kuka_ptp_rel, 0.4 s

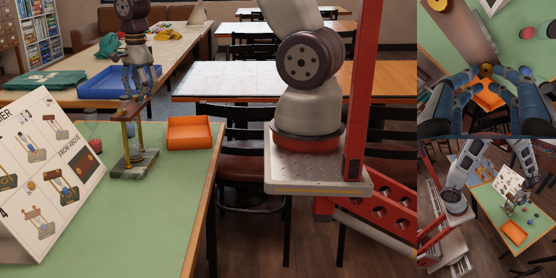R joints 25 28 111 0 41 9, 724 -215 988, 0 0 -100, 82 -57 0, 22, tips 19 -19 147, 18 19 147, -18 10 145, -18 -14 144. Torso joints 459. Base. Camera 369 939 1337, 12 -91 -39, -99 -12 -3

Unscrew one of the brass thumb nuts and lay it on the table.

PTP_REL {A1 -0.61, A2 1.58, A3 -2.92, A4 -0.06, A5 1.58, A6 -50.48}
GRIP(7.5)
